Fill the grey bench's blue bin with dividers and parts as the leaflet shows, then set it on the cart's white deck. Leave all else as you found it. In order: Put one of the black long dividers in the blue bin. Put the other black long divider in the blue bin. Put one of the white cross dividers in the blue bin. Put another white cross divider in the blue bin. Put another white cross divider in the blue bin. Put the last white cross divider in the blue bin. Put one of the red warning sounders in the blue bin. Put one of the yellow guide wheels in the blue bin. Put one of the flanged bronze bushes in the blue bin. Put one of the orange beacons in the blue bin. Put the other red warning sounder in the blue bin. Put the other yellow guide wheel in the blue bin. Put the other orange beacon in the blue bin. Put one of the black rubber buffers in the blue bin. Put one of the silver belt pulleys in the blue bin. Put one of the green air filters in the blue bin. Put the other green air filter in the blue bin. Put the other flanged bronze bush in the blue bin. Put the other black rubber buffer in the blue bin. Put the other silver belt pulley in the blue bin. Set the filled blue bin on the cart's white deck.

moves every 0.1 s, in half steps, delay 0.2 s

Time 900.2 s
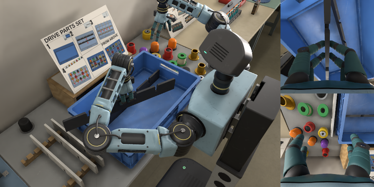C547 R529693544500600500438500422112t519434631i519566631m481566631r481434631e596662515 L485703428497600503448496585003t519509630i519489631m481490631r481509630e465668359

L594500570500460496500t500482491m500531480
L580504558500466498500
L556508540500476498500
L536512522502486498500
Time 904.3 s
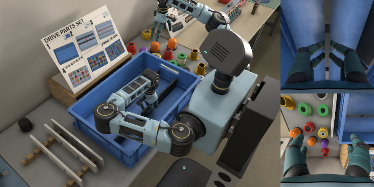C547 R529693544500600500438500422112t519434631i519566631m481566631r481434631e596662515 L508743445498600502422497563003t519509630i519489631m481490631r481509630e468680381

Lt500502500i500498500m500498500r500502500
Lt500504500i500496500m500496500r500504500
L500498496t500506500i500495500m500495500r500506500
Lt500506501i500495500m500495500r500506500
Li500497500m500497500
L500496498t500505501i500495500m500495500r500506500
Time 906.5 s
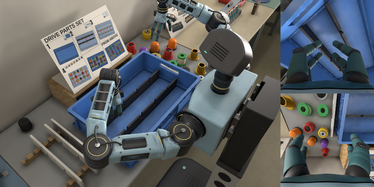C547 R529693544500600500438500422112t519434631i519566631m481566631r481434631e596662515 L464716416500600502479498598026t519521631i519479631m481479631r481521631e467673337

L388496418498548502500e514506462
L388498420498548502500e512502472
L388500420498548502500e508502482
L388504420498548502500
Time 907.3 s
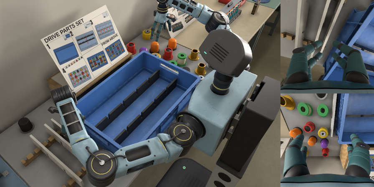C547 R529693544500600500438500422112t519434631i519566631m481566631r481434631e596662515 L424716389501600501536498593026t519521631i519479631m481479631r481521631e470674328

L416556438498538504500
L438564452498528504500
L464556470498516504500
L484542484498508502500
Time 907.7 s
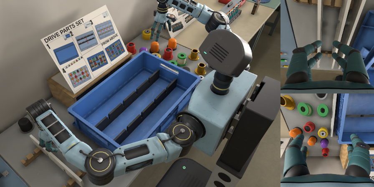C547 R529693544500600500438500422112t519434631i519566631m481566631r481434631e596662515 L407724377501600501559499581026t519521631i519479631m481479631r481521631e468676332

L494524494
hold
L502502500
hold
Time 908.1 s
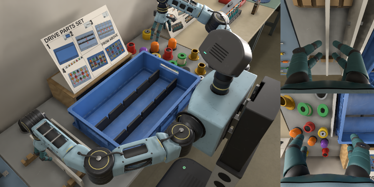C547 R529693544500600500438500422112t519434631i519566631m481566631r481434631e596662515 L404730374501600500563499578026t519521631i519479631m481479631r481521631e468678332

hold
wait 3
L504498502
hold
hold
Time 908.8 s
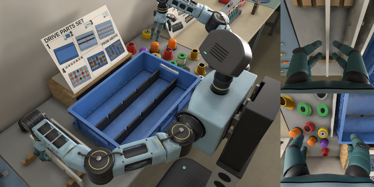C547 R529693544500600500438500422112t519434631i519566631m481566631r481434631e596662515 L404731374500600500563500578026t519521631i519479631m481479631r481521631e468678332

hold
L502510500
L502524500
L504540500
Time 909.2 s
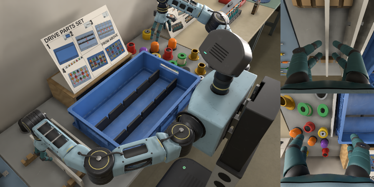C547 R529693544500600500438500422112t519434631i519566631m481566631r481434631e596662515 L404731375500600500563500578026t519521631i519479631m481479631r481521631e468678332

L504546498
L504542498
L504534498
hold
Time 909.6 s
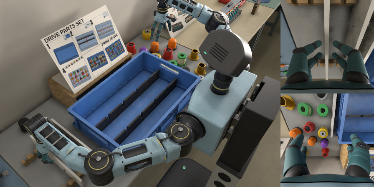C547 R529693544500600500438500422112t519434631i519566631m481566631r481434631e596662515 L404738375501600500563500578026t519521631i519479631m481479631r481521631e468680332

L504508500
hold
hold
hold
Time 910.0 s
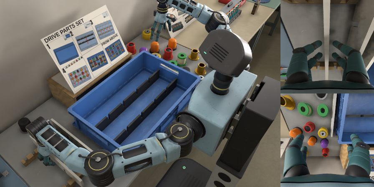C547 R529693544500600500438500422112t519434631i519566631m481566631r481434631e596662515 L404741375500600500563500578026t519521631i519479631m481479631r481521631e468681332

L502500500t500495500i500505500m500505500r500495500
L502502500
Lt500495500i500505500m500505500r500495500
Lt500495500i500505500m500506500r500495500
Lt500495500i500505500m500505500r500495500
Lt500495500i500505500m500505500r500495500
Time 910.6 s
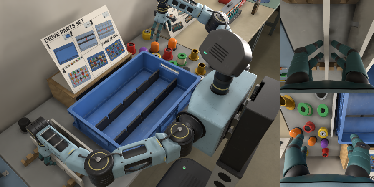C547 R529693544500600500438500422112t519434631i519566631m481566631r481434631e596662515 L404742375500600500563500578016t519516631i519484631m481483631r481517631e468681332

Lt500495500i500505500m500506500r500495500
Lt500497500i500505500m500506500r500495500
Lt500499500i500501500m500502500r500499500
Lt500491496i500513494m500513494r500488495
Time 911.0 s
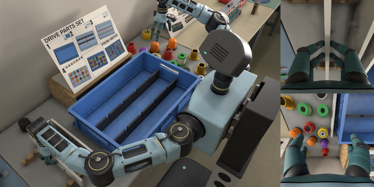C547 R529693544500600500438500422112t519434631i519566631m481566631r481434631e596662515 L404742375500600500563500578008t519511631i519487631m481488632r481512631e468681332

Lt500483491i500525486m500525485r500476486
Lt500478487i500532479m500532478r500468479
Lm500531480r500469480
L502494498t500480489r500470481
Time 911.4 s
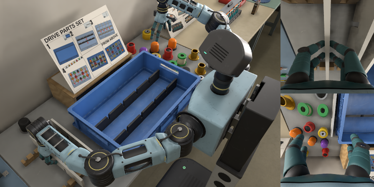C547 R529693544500600500438500422112t519434631i519566631m481566631r481434631e596662515 L404742375500600500563500578004t519510631i519489631m481490631r481510631e468681332

L502482498
L502468500
L504446502
L508428504
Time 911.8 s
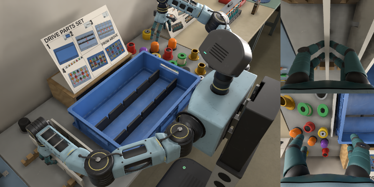C547 R529693544500600500438500422112t519434631i519566631m481566631r481434631e596662515 L404741374500600500563500578003t519509630i519490631m481490631r481510631e468681332

L522406512
L538396524
L560398542
L576408556e504472496
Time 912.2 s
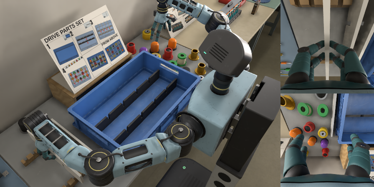C547 R528693544500600500438500422112t519434631i519566631m481566631r481434631e596662515 L405730375500600500563500578003t519509630i519490631m481490631r481510631e469678331

L590424566
L598436572500500500500
L604450574
L608458576
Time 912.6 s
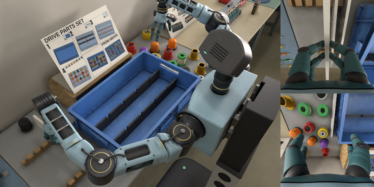C547 R529693544500600500438500422112t519434631i519566631m481566631r481434631e596662515 L419712386499600500563501578003t519509630i519490631m481490631r481510631e470673329

L610468578498500498500
L610472580
L610472580
L612470580e486478552
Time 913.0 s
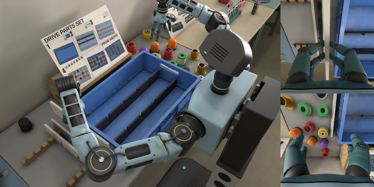C547 R529693544500600500438500422112t519434631i519566631m481566631r481434631e596662515 L435706397498600499563501578003t519509630i519490631m481490631r481510631e469671331

L612472578e488472558
L608482576500500500500
L594500566
L576518554
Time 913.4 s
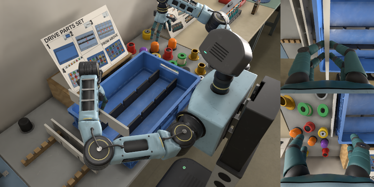C547 R529693544500600500438500422112t519434631i519566631m481566631r481434631e596661515 L454701411499600499563502578003t519509630i519490631m481490631r481510631e467668339

L550528534500500498500
L528530516
L512520504
hold
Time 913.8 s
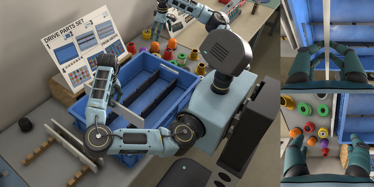C547 R529693544500600500438500422112t519434631i519566631m481566631r481434631e596662515 L468703422498600498563503578003t519509630i519490631m481490631r481510631e465667349

hold
hold
hold
L502514498
L502532496502502498500
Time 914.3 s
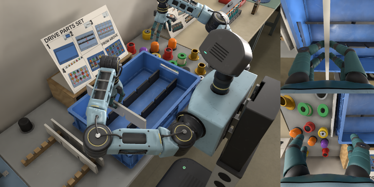C547 R529693544500600500438500422112t519434631i519566631m481566631r481434631e596662515 L469705422499600498563502578003t519509630i519490631m481490631r481510631e465667349

L502558494504502500500
L502576494504502502500
L502582496504500504500
L504576498
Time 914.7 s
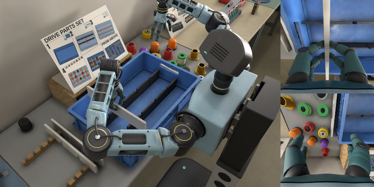C547 R529693544500600500438500422112t519434631i519566631m481566631r481434631e596662515 L469711422499600499563501577003t519509630i519490631m481490631r481510631e465670347

L504562498502500504500
L502550496
L502544498
L502540498502500502500
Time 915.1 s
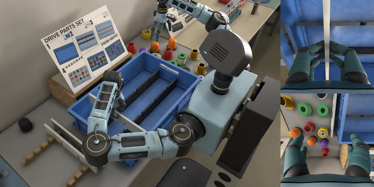C547 R529693544500600500438500422112t519434631i519566631m481566631r481434631e596662515 L469725422497600501563502577003t519509630i519490631m481490631r481510631e465676345

L502536498
L502530498
L502526498
L502526498
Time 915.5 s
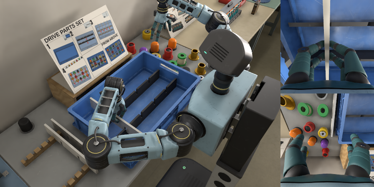C547 R529693544500600500438500422112t519434631i519566631m481566631r481434631e596662515 L469733422496600501563502577003t519509630i519490631m481490631r481510631e465678345

L504524496
L504522496
L504522496
L502522498500500498500
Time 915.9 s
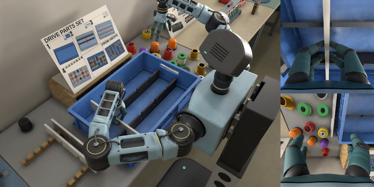C547 R529693544500600500438500422112t519434631i519566631m481566631r481434631e596662515 L470738422496600501563502577003t519509630i519490631m481490631r481510631e465680344

L498524500496500494500e498504510
L496524502494500492500e498504516
Re496500500 Le498502514
L500508500
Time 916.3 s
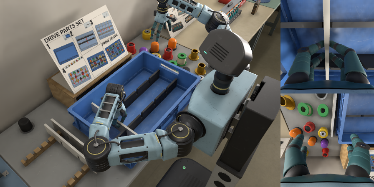C547 R529693544500600500438500422112t519434631i519566631m481566631r481434631e596661515 L470742422498600500563501577003t519509630i519490631m481490631r481510631e465681346

Lt500481490m500531479
hold
hold
L500500498t500486493i500524486m500524486r500476487
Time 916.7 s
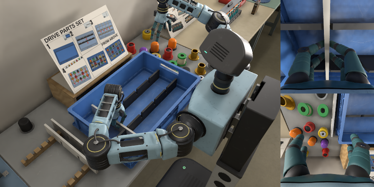C547 R529693544500600500438500422112t519434631i519566631m481566631r481434631e596662515 L469743422500600499563501577003t519509630i519490631m481490631r481510630e465681346

L500498498t500495498i500509496m500509496r500491496
Lt500501500i500499500m500499500r500501500
Lt500503500i500497500m500497500r500503500
L502498498t500505500i500495500m500495500r500505500
Lt500506500i500494500m500494500r500506500
hold
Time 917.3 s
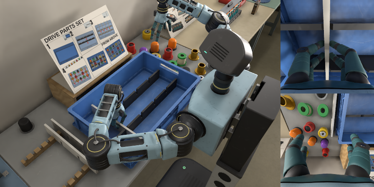C547 R529693544500600500438500422112t519434631i519566631m481566631r481434631e596662515 L469743422500600499563501577009t519512631i519487631m481487631r481512631e464681346

Li500498500m500497500
Lr500501500
hold
L500500498
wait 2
L500486498t500502500i500499500m500499500r500502500
L500468496
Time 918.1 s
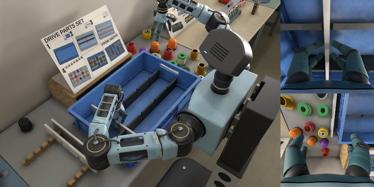C547 R529693544500600500438500422112t519434631i519566631m481566631r481434631e596662515 L469743422500600499563501577019t519517631i519482631m481482631r481518631e465681346

L496440494
L488416492i500499500m500499500
L468402482498500502500
L448400472
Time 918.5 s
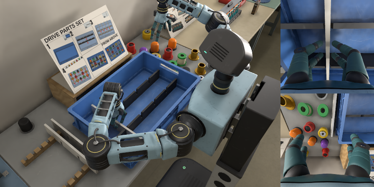C547 R529693544500600500438500422112t519434631i519566631m481566631r481434631e596662515 L469738421499600499563501577021t519519631i519482631m481482631r481519631e465680345

L426414460496500504500
L410432452
L398452446494500504500
L392468444494500504500
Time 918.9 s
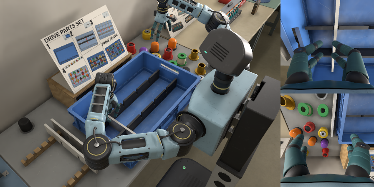C547 R529693544500600500438500422112t519434631i519566631m481566631r481434631e596662515 L459720416498600498563503577022t519519631i519481631m481481631r481519631e466674341

L388482442494498506500e504492488
L388496440494498506500e502494494
L396522444494500506500e502504494
L410548450494500506500e500512498
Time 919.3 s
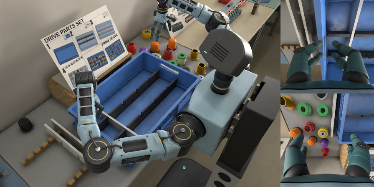C547 R529693544500600500438500422112t519434631i519566631m481566631r481434631e596662515 L442715408497600495563506577022t519519631i519481631m481481631r481519631e466673338

L436566464
L460572476
L482560488
L494544494
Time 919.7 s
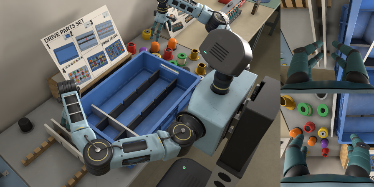C547 R529693544500600500438500422112t519434631i519566631m481566631r481434631e596662515 L425723399495600492563509577022t519519631i519481631m481481631r481519631e466675337

hold
hold
L502502498
hold
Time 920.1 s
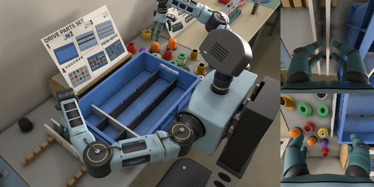C547 R529693544500600500438500422112t519434631i519566631m481566631r481434631e596662515 L423730398494599492563510577022t519519631i519481631m481481631r481519631e467677337

hold
hold
L502510500
L502524500
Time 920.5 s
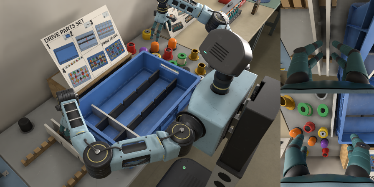C547 R529693544500600500438500422112t519434631i519566631m481566631r481434631e596662515 L423730398494599492563510577022t519519631i519481631m481481631r481519631e467677337

L502540498
L504548498
L504544498
L504534498
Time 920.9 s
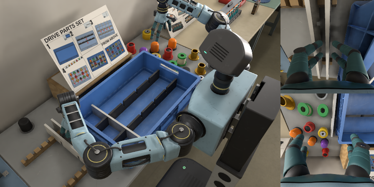C547 R529693544500600500438500422112t519434631i519566631m481566631r481434631e596662515 L423735398494599492563510577022t519519631i519481631m481481631r481519631e467678337

L502518498
L502508500
hold
hold
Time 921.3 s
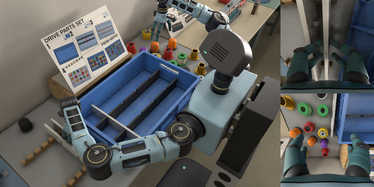C547 R529693544500600500438500422112t519434631i519566631m481566631r481434631e596662515 L423741398494599492563510577022t519519631i519481631m481481631r481519631e467680337

hold
L502500498t500496500i500505500m500506500r500495500
L502502498
Li500505500
Lt500496501i500505500m500506500r500495500
Lt500496501i500505500m500506500r500495500
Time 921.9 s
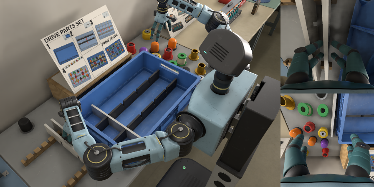C547 R529693544500600500438500422112t519434631i519566631m481566631r481434631e596662515 L423741398494599492563510577015t519516631i519484631m481485631r481516631e467680337

Lt500496500i500505500m500506500r500495500
Lt500494500i500505500m500501500r500498500
Lt500495498i500506498m500507497r500494498
Lt500488494i500518491m500520490r500481491
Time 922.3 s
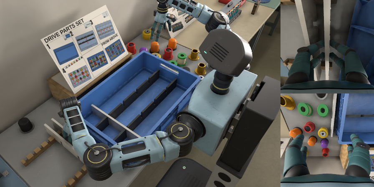C547 R529693544500600500438500422112t519434631i519566631m481566631r481434631e596662515 L423741398494599492563510577008t519513632i519489632m481489632r481513632e467680337

Lt500481489i500529482m500531481r500471483
Lt500479488i500532479m500533479r500468480
Lm500532479
hold
L502496500
L502486500
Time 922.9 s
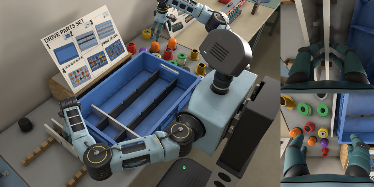C547 R529693544500600500438500422112t519434631i519566631m481566631r481434631e596662515 L423741398494599492563510577003t519510630i519490631m481491631r481511631e467680337

L502470500
L502450498
L502432498
L504408500
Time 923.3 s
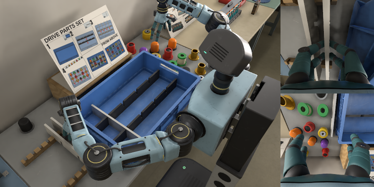C547 R529693544500600500438500422112t519434631i519566631m481566631r481434631e596662515 L423738398493599492563510577003t519510630i519490631m481491631r481511631e467680337

L506390502
L520382512
L536384524e496458524
L558398540
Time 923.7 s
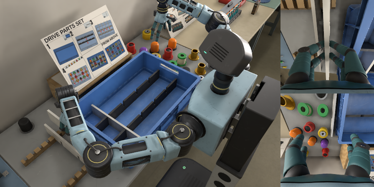C547 R529693544500600500438500422112t519434631i519566631m481566631r481434631e596662515 L424720399493599492563510577003t519510630i519490631m481491631r481511631e467674337

L576414554
L592436564
L600452570t500481490e496470544
L604466572e498464548
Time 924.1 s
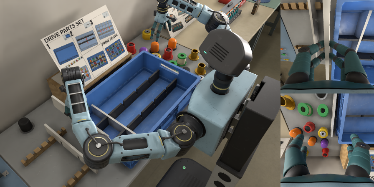C547 R529693544500600500438500422112t519434631i519566631m481566631r481434631e596662515 L434705406493599492563510577003t519510630i519490631m481491631r481511631e466669340

L606474574e500462552
L608482574502500498500e502460556
L608488576e504464562
L608496576e504474568
